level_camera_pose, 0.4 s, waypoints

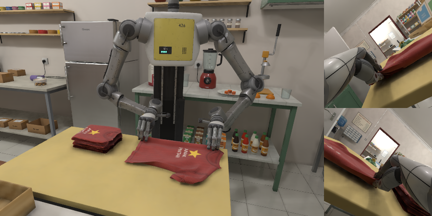R -74 441 881, -17 79 -59, -21 -61 -76, 0, tips 17 42 135, 26 56 136, 5 55 136, -11 51 132. L 226 435 796, -18 74 -65, 21 68 71, 1, tips 16 -39 135, 26 -55 136, 6 -57 137, -11 -53 132. Base. Camera 472, 1 31 95, 100 -2 0
R481610470483579441479439424000t500500500i500500500m500500500r500500500 L557609449482574435521568571001t500500500i500500500m500500500r500500500 B500500500

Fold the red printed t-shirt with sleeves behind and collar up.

R482611473t504533483i494479490m500490494 L557611451482574436520567571000t505464484i494521490m500512494r500501500
